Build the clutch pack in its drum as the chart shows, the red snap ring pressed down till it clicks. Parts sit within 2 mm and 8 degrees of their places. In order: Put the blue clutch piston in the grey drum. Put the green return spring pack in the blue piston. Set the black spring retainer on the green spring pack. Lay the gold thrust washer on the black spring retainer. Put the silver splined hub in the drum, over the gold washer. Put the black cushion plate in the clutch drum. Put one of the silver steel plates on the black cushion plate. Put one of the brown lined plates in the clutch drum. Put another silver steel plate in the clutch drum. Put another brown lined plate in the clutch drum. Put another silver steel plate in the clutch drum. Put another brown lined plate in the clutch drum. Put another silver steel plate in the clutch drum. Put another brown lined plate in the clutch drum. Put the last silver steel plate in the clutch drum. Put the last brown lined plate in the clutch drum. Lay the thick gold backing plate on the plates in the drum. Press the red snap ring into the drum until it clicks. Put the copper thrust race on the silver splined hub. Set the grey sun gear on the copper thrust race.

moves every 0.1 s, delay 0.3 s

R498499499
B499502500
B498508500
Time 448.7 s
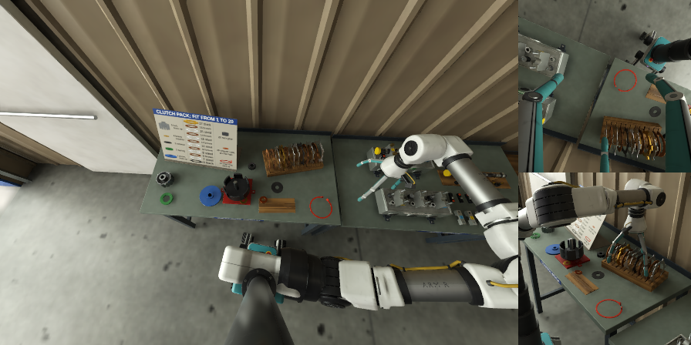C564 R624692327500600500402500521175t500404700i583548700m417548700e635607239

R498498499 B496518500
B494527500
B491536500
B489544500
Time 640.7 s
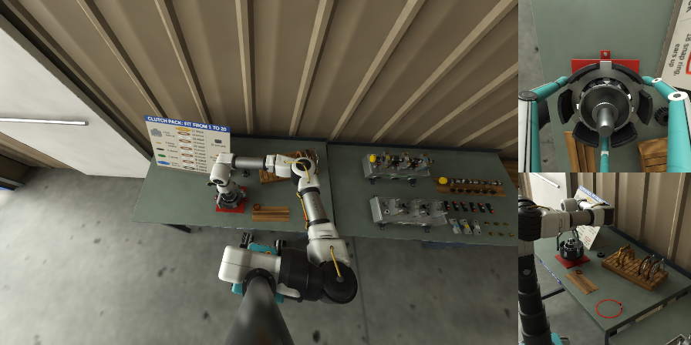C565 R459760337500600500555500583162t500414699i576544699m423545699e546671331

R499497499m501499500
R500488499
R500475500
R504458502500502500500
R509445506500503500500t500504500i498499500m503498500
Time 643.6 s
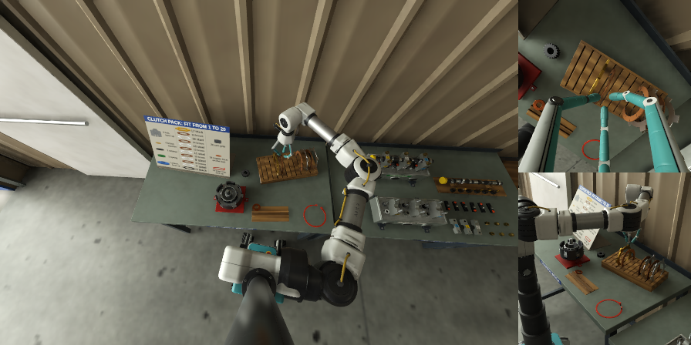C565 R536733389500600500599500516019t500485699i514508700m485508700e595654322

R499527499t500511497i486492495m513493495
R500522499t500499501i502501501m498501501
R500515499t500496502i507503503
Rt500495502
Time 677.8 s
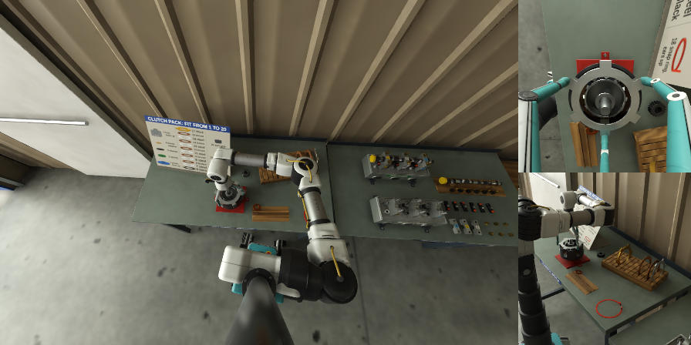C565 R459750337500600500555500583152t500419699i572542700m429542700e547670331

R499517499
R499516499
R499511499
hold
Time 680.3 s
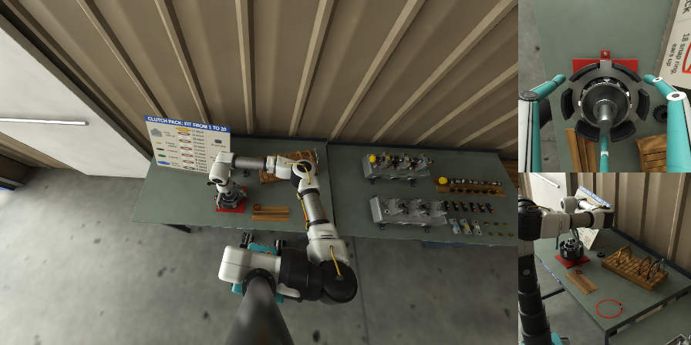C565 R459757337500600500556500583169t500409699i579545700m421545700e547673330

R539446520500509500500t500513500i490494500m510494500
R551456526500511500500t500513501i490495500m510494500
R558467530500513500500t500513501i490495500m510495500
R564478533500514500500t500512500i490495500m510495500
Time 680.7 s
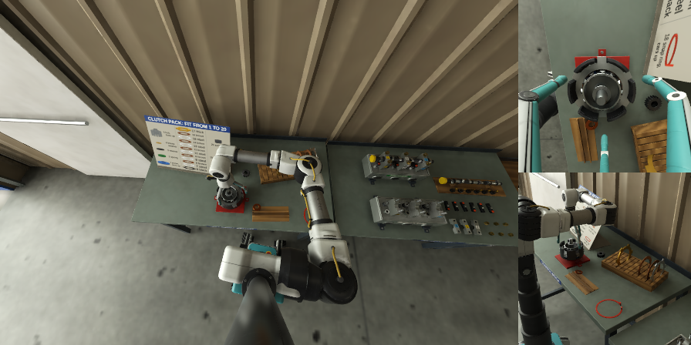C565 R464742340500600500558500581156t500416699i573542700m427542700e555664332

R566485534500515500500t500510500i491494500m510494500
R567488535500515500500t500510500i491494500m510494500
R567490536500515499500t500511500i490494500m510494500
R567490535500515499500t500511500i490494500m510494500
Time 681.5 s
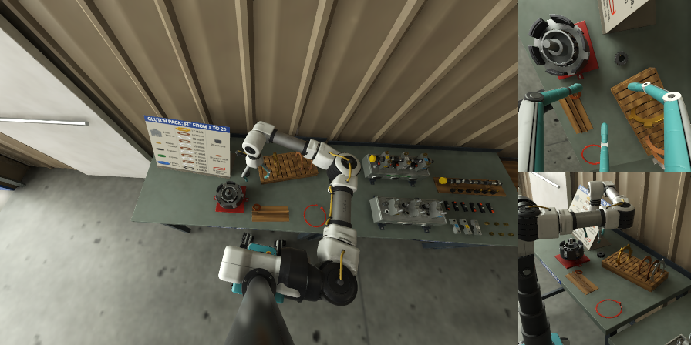C565 R502729360500600500579500561095t500448700i547527700m453527700e586658326

R567490535500515500500t500513500i489494500m510494500
R567490535500515499500t500513500i489494500m511494500
R566490536500515499500t500513500i489494500m511494500
R566491536500515499500t500513500i489494500m511494500
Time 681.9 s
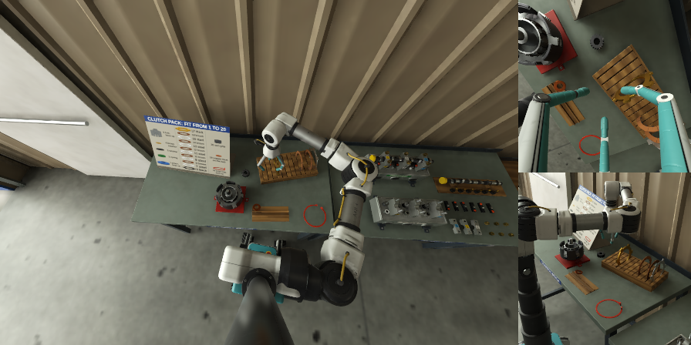C565 R519727369500600500587501549068t500462700i536521700m464521700e595657322

R566493535501515499500t500506500i489494500m511494500
R566501534501515500500t500504500i495497500m505497500
R563511532501514500500t500502499
R552529527501512500500i498499500m502499500
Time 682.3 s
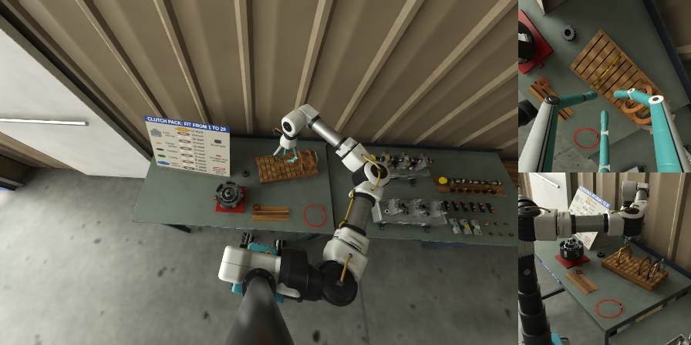C565 R542724382500600499594500533031t500481700i520512700m480512700e604655317

R540544521500509499500t500504500i497498500m503498500
R524549513t500502500i497498499m503498499
R512546506500503499500t500509497i489493496m511494496
R504539502t500502499i497498499m503498499
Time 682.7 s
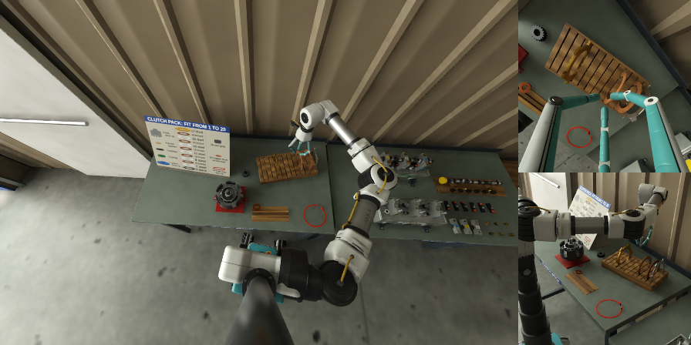C565 R560728391499600500598501520022t500484699i516509700m485509700e607658315

R501534500t500508498i490495497m510494497
R499528499t500496502i504502502m496502502
R498523499
R498517498t500495502i506503503m493503503
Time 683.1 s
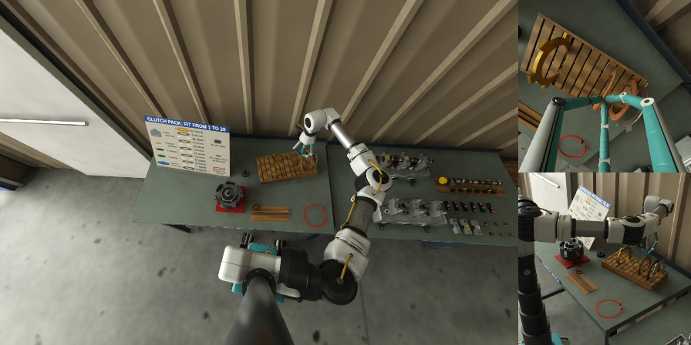C565 R565741394500600499599500516005t500491697i508504697m492505697e606662315

R498508499501500500500i502501501m498501501
Rt500499500
Rt500501500
R499499499
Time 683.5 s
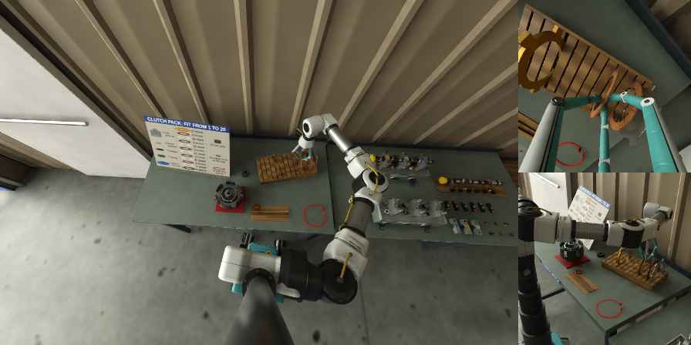C565 R565749394500600499599500516015t500486700i512507700m488507700e605667314

hold
Rt500503500i497498500m503498500
Rt500506500i495497500m505497500
Rt500506500i495497500m505497500
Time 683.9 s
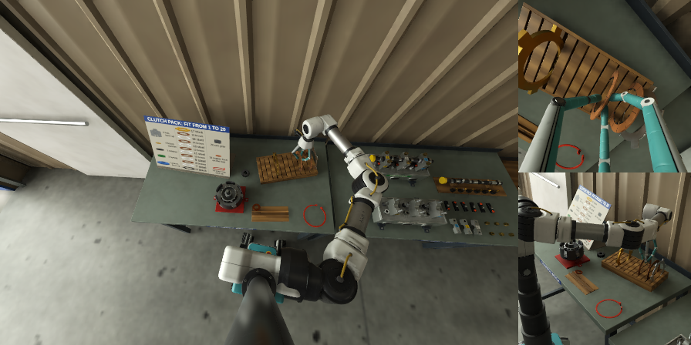C565 R565750394500600500599500516014t500487700i512507700m488507700e606667314

Rt500506500i495497500m505497500
R499497499t500501500i495497500m505497500
R499488499t500503499i497498499m503498499
R499477498t500508497i493496496m507495496
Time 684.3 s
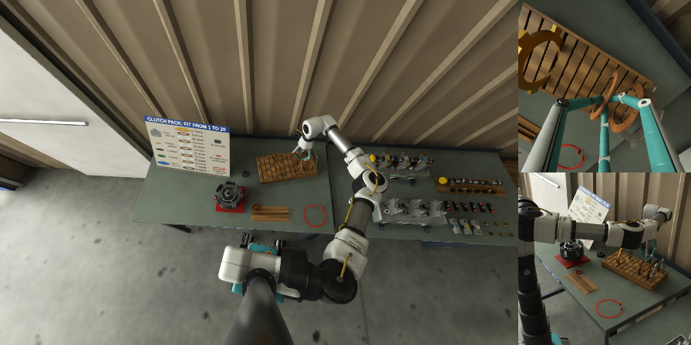C565 R565750394500600500599500516003t500493700i507504700m493504700e606667314

R500462492t500510496i492495495m509495495
R501453483t500508497i493496497m508495496
R503460464i494497498m506496498
R502474445i493497498m507496498
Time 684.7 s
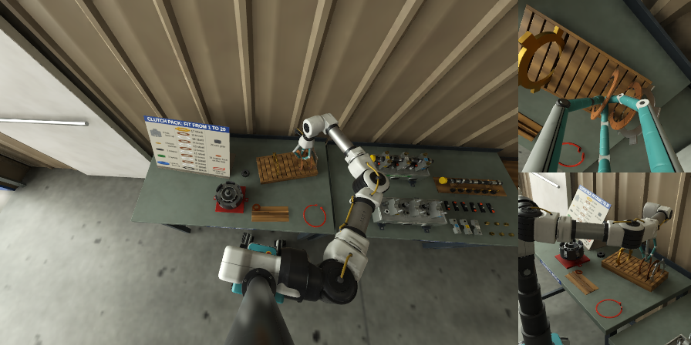C565 R565745393500600500599500516000t500498699i502501698m497502698e607665314

R498489431499501500500t500505498m507496497
R490497425499502500500
R479501425499502500500
R468503428499503500500
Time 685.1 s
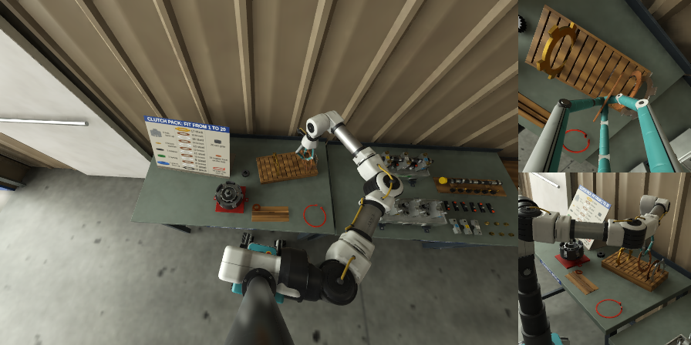C565 R566736381500600501599500516000t500498698i503501699m495502699e617660306

R458504433499503500500
R450505438499504500500
R445506442499504500500
R443506445499505500500
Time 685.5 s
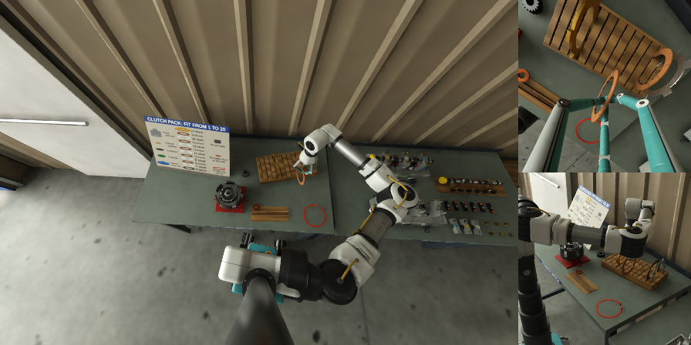C565 R560736362500600501599500513000t500497699i505503700m495504700e623661300

R441506446499505500500
R441506446500505500500
R440506446500505500500
R441506446500505500500e468510526
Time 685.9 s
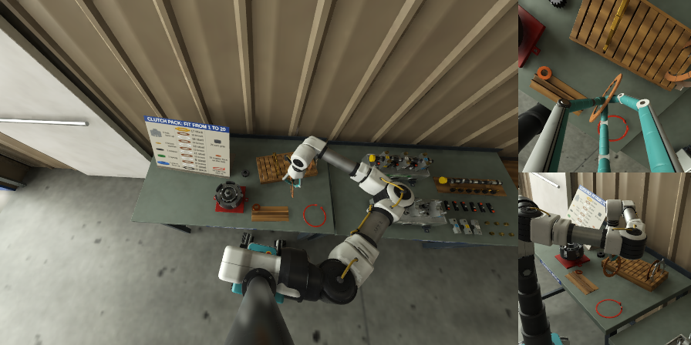C564 R542739343500600500600500508000t500497698i506503700m497501698e620664302

R441505446499505500500t500506498
R443507448499504500500
R451514455500504500500
R461521464
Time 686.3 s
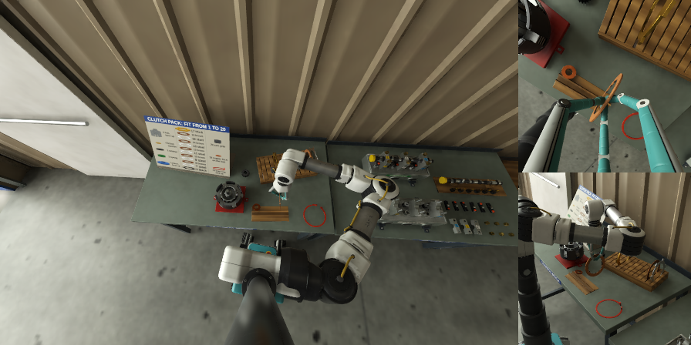C564 R524741327500600501600500503000t500497698i506504700m497501698e610668311

R475523477500502501500
R487521487
R495515494
hold
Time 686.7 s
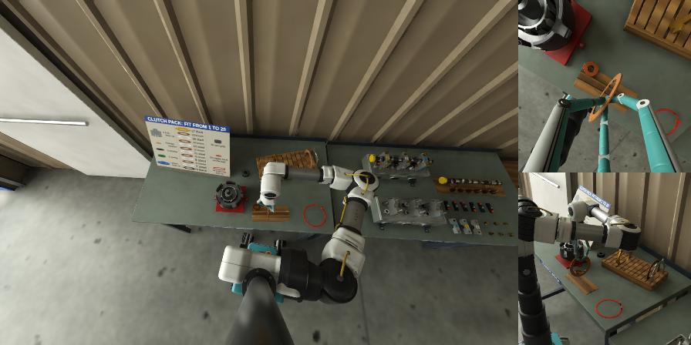C564 R512746315501600500600499500000t500497699i506504700m497501698e600673318

hold
hold
hold
hold
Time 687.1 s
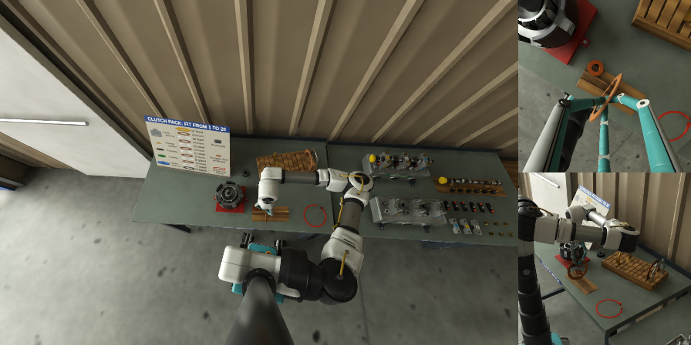C565 R511750314500600500600500499000t500497699i506504700m497501698e599676317

R506499500t500502499i494496497m503499499e510502496
R514500500t500498501i499499500m499501501
R521500500t500492501i504502500m494505501
R525500499t500491501i505503499m492505501
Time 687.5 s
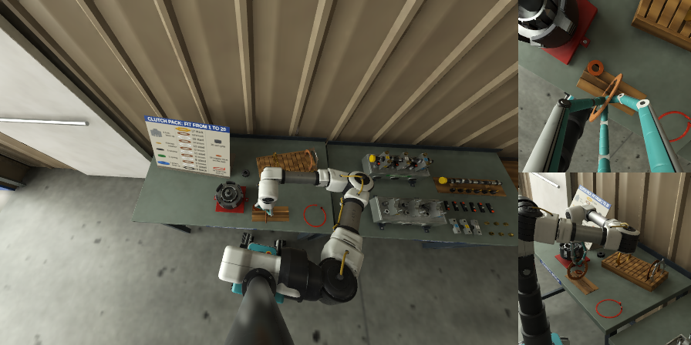C564 R511750314500600500600500499000t500497699i506504700m497501698e599676317

R525500499
R526501499m497502500
R528504500i501500500
R532507499
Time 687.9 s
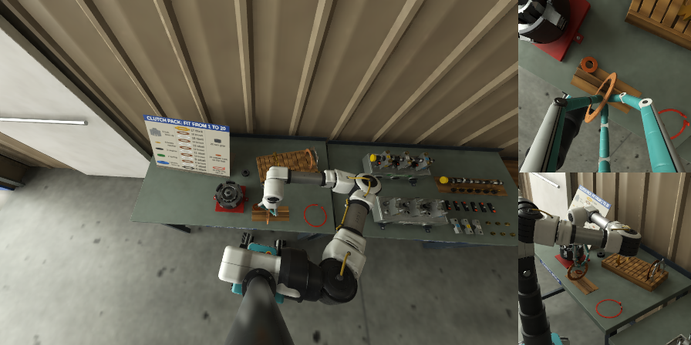C564 R518749314500600500600500499012t500488700i511506699m489506699e606674313

R536514499
R538521499
R537528499
R534534499
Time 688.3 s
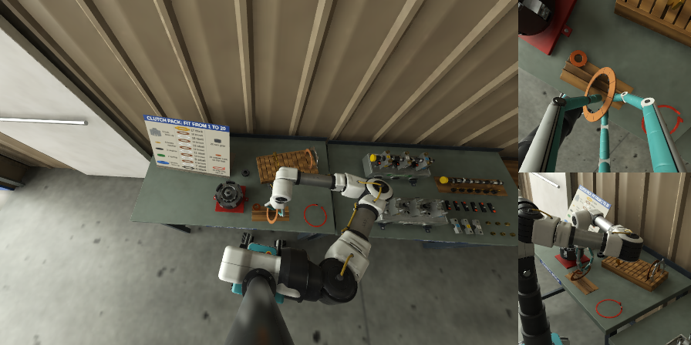C564 R527751314500600500600500499013t500487700i511507699m489507699e615673306

R529538500
R524541499500500499500
R518538499
R512531499t500497499i502501500m498501500
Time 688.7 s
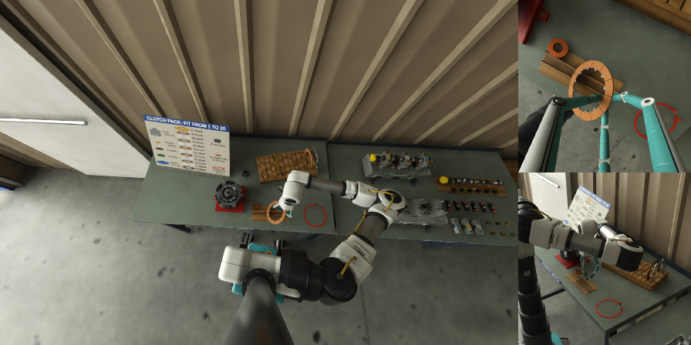C564 R538760314499600500600501499014t500487700i511507699m488507699e624676296

R507520499t500492499i507504500m492504500
Rt500490500i508505500m490505500
Rt500494500m492504500
hold
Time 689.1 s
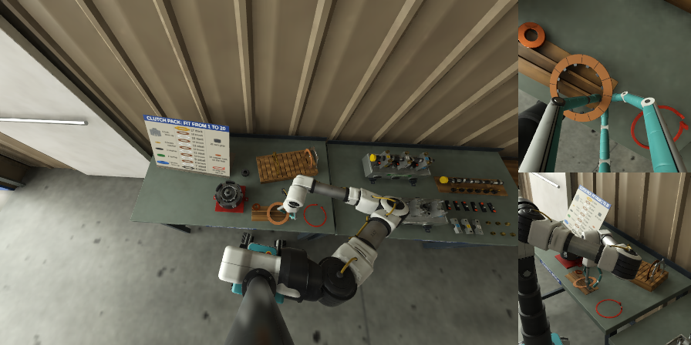C564 R543771314500600500600500499021t500483699i514508699m485509700e626679291

Rm501500500
R498498499m502499500
R496490499
R492483500500501500500t500496500i503502500m498501500
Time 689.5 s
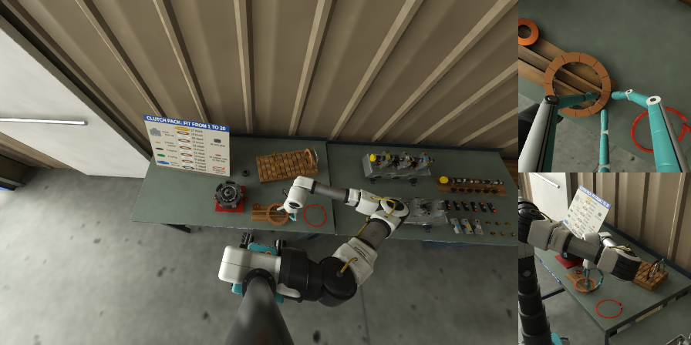C564 R543772314500600500600500499034t500477699i520512700m479512700e626680291

R487483500500507500500t500491500i508504500m493504500
R482488500500514500500t500486500i512507500m488507500e491500511
R480495499500520500500t500484500i514508500m486508500
R480499499500524500500t500484500i515509500m485509500
R481500499500525500500t500484500i515509500m485509500
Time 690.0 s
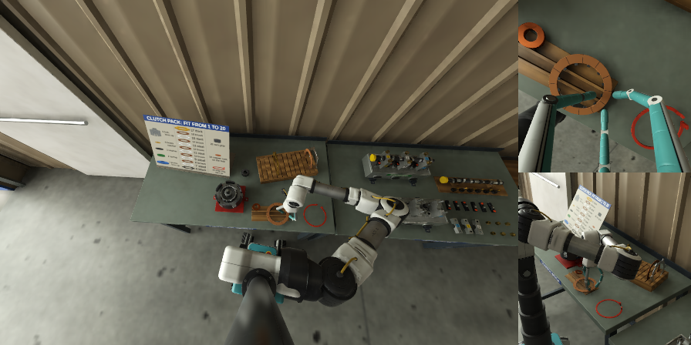C564 R541768314500600500600500497046t500470699i525515700m475515700e624679293

R482501499500525500500t500484500i515509500m485509500
R482500499500525500500t500483500i515508500m485508500
R482501499500525500500t500483500i515508500m485508500
R482501499501524500500t500484500i515508500m485508500
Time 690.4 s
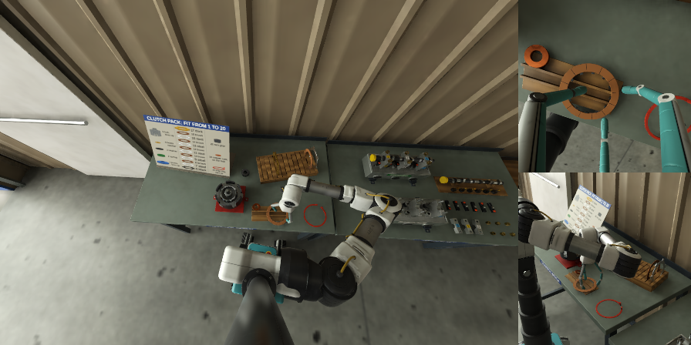C564 R536768314500600500597500476085t500451699i542524700m458524700e621681296

R483500499501523500500t500486500i513508500m487508500
R486500499500519500500
R489500499500515500500
hold
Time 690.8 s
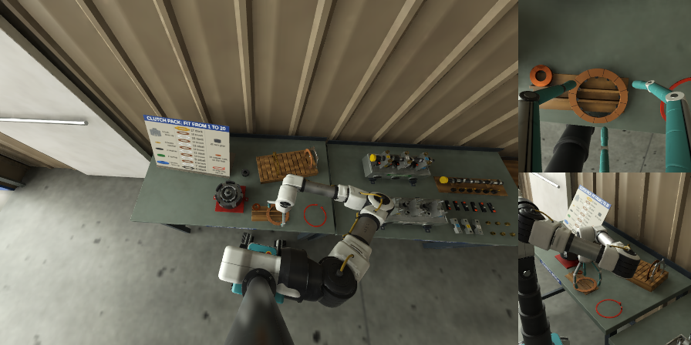C564 R530768314500600500586500449135t500426700i564537700m436537700e616686299

hold
hold
hold
hold
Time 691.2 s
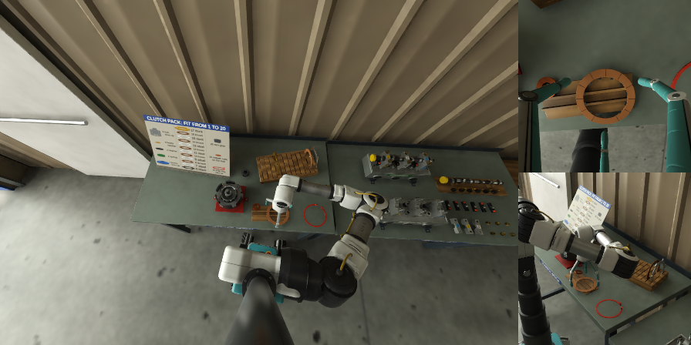C564 R527768314500600500577500437148t500420700i570540700m430540700e615688300

R499502498500498499500
R500504498500495499500
R501508497500492499500
R501511497500491499500
R501513497500493500500
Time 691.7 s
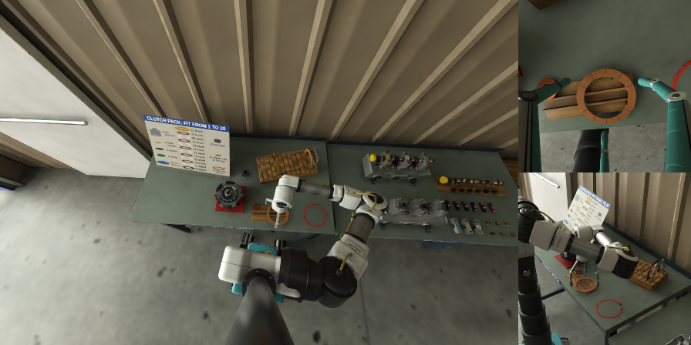C564 R527769314500600500577500437148t500420700i570540700m430540700e615688300

R500513497500495500500
R499509498
R499505499
hold
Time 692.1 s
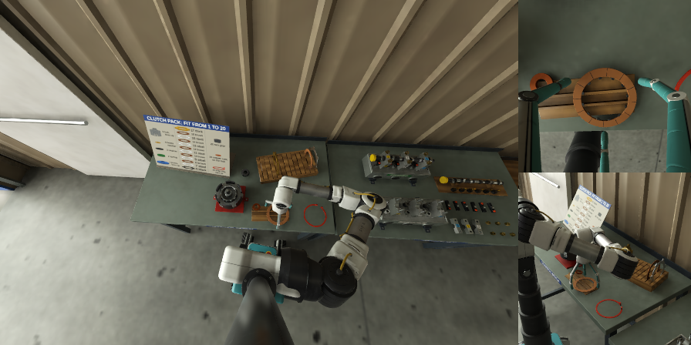C564 R528773313501600500583499444148t500420700i570540700m430540700e614689299

Rt500503500i499499499m501499499
Rt500508500i494496499m506497499
Rt500512500i490494500m509494500
Rt500502500i497499500m503498500
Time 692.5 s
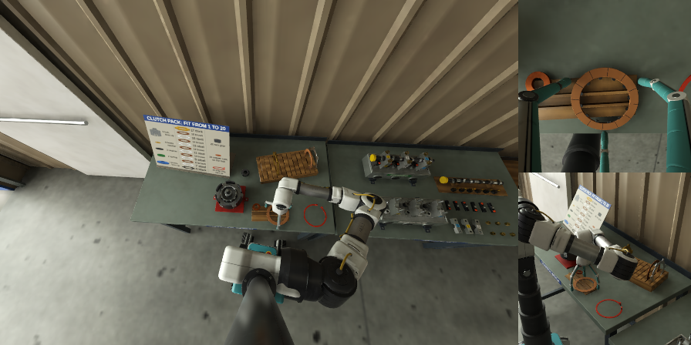C564 R528774313500600500583500445147t500421700i569540700m431540700e614690299

Rt500507500i491495501m509495501
Rt500508501i489494501m511494501
Ri490494501
Rt500507501i490494501
R499497499t500507500
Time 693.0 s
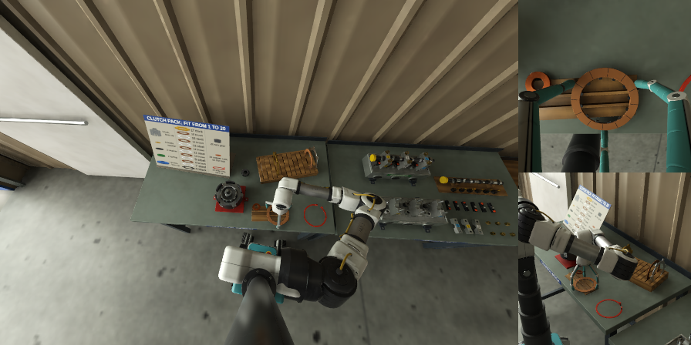C564 R528774313500600500583500445127t500430699i561535700m439535700e614690299

R498489499
R496478500
R488463503500502500500
R478451507500504500500e485481523
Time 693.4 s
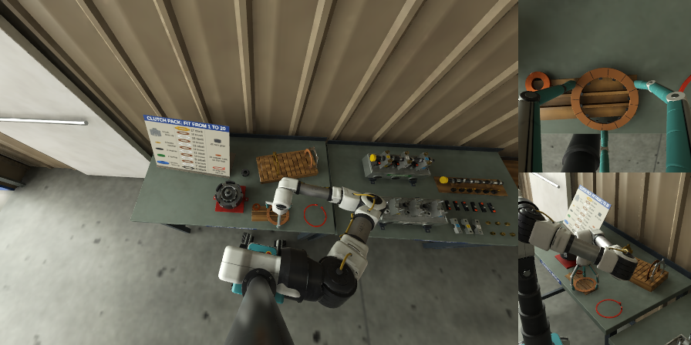C564 R528774313500600500583500445126t500431700i560535700m439535700e614690299

R462449512500508500500
R449452516500510500500
R439458519500512499500
R434461520500513499500
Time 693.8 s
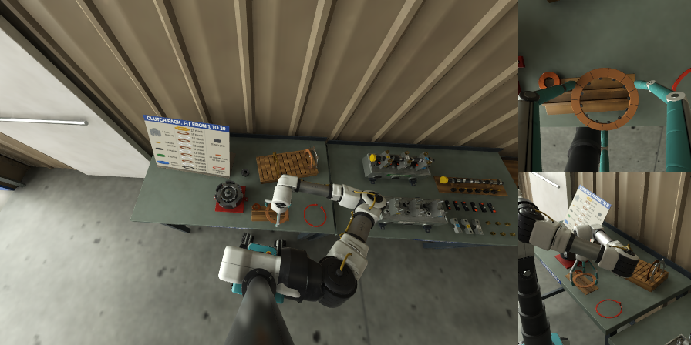C564 R526766314500600500582500443126t500432699i560535700m439535700e613687302

R432463521500514500500
R432464521500514500500
R431464521500514501500
R432464521501513500500e436470529
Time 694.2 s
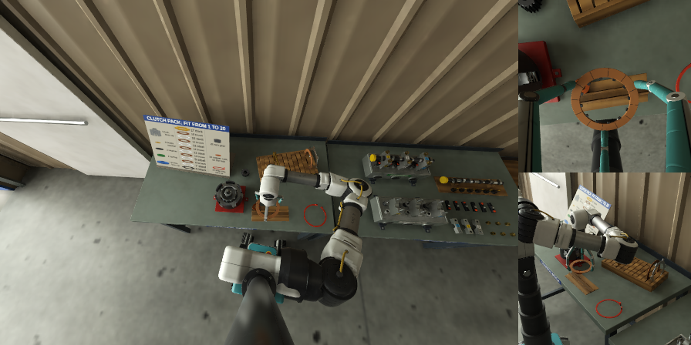C564 R508751320501600500574499433126t500432699i560535700m439535700e592683318

R431464521501514500500e436465526
R431466521501514500500
R430475522501514501500
R431487521500514501500
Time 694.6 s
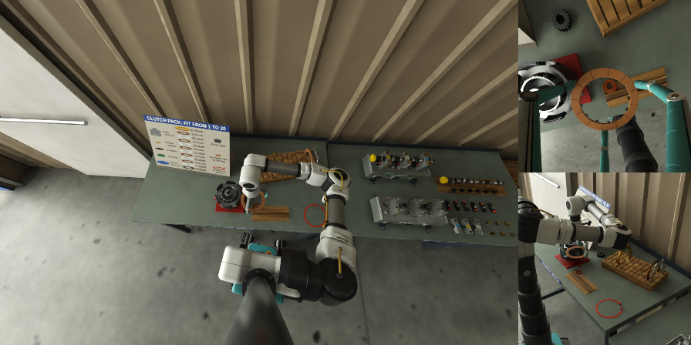C565 R488741327501600499564499423126t500432699i560535700m439535700e573677327

R441510518500512501500
R454530514501509500500
R471540508501506500500
R484537504
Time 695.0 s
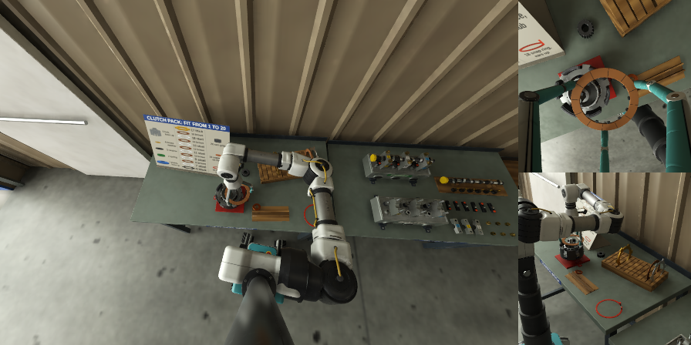C565 R470733333501600500553499415126t500432699i560535700m439535700e558671331

R493525501
R498513500
Ri490495501m510495501
hold
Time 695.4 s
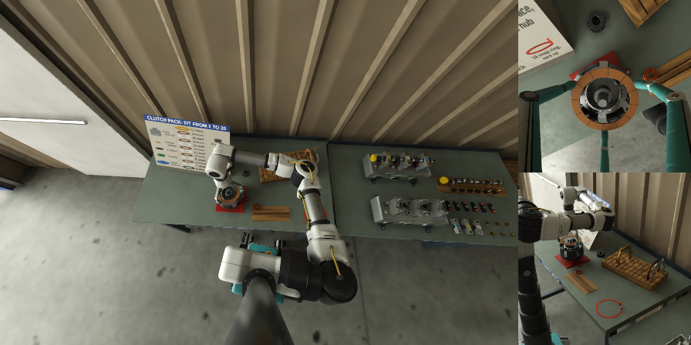C565 R460743337501600499546499411126t500432699i560535700m439535700e547675330

hold
hold
R500500499
R500502500
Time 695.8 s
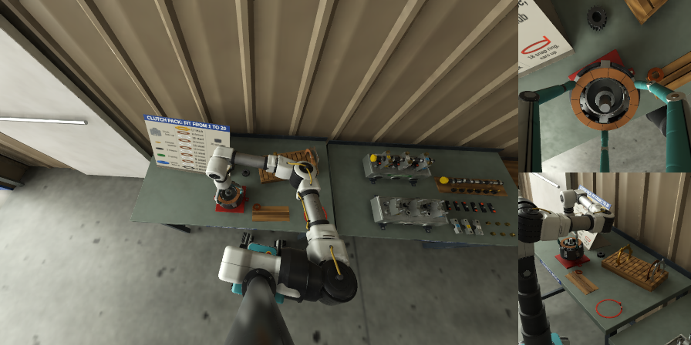C565 R459746337501600500546500411126t500432699i560536700m440535700e547676329

R500503500
R500505501
R500506500
R500508500
R499510499
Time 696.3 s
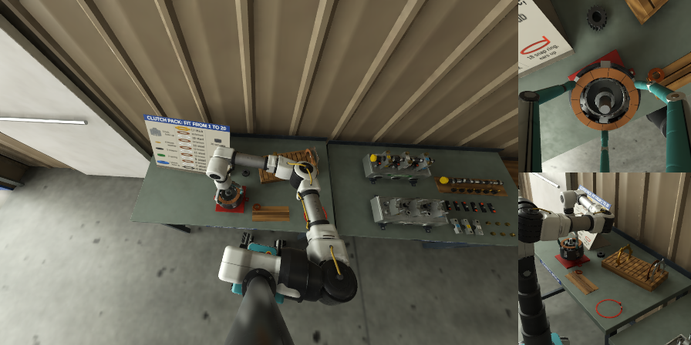C565 R459747337501600500546500411126t500432699i560536700m440535700e547677329

R499511499
R499513499
R499512499
R499509499
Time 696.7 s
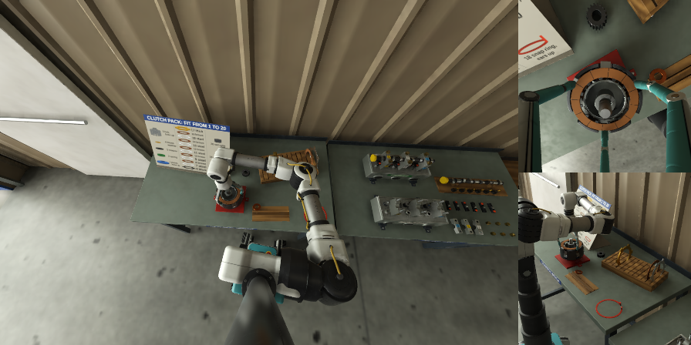C565 R459750338501600500546500411126t500432699i560536700m440535700e547678329

R500505499
hold
hold
hold
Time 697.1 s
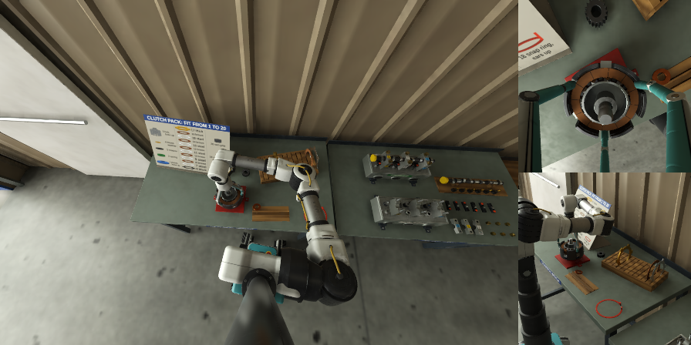C565 R459754338501600500546500411126t500432699i560536700m440535700e547680329

R499499499t500505501i493496501m508497501
Rt500502500i498499500m503499500
Rt500499500i501500500m499500500
Rt500499500i501501500m499500500
Rt500498500i501501500m498501500
Rt500497500i502501500m498501500
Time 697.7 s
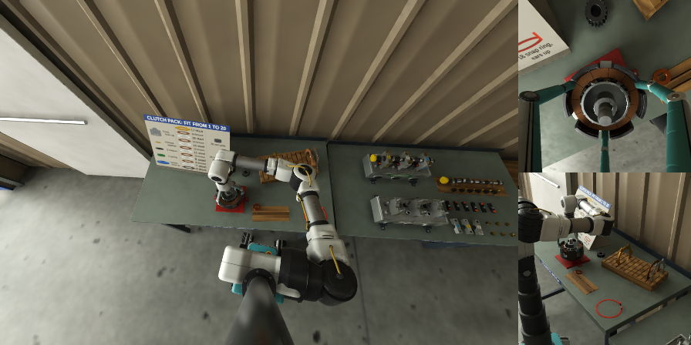C565 R459754338501600500546500411128t500431699i561536700m439536700e547680328

Rt500492500i506503500m494503500
Rt500493500i505502500
hold
Ri501500500
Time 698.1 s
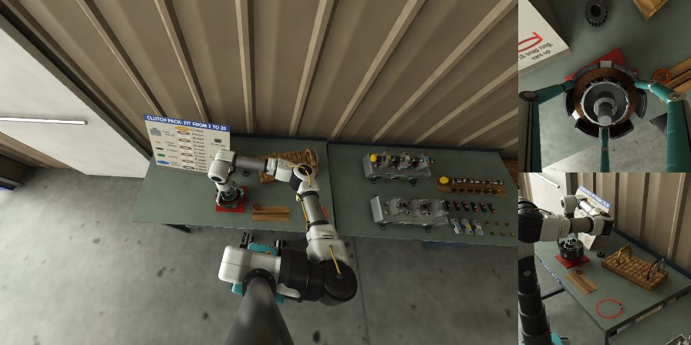C565 R459754338501600500546500411136t500426699i564538700m436537700e547680328

R500498499
R502488500500499500500
R506477502500498500500t500503500i498499500m502499500
R519468509500494500500t500509500i493496500m507496500
R534465516500490500500t500512500i490494500m510494500
R549469523500486500500t500512500i490494500m510494500
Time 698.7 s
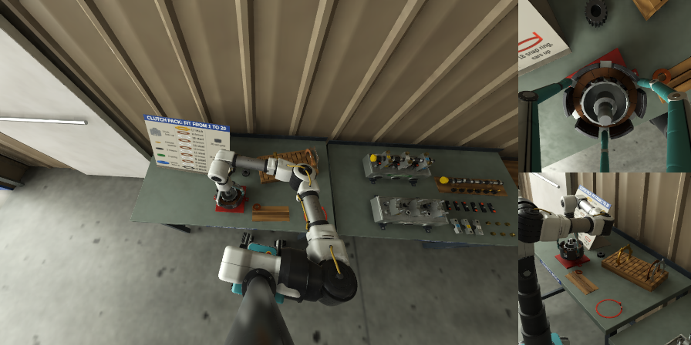C565 R459753337501600500546500411143t500422699i567539700m433539700e547680329

R559475527500483500500t500512500i490494500m510494500
R565480529500482500500t500512500i490494500m510494500
R567483530500482499500t500512500i490494500m510494500
R567483530500482499500t500512500i490494500m510494500
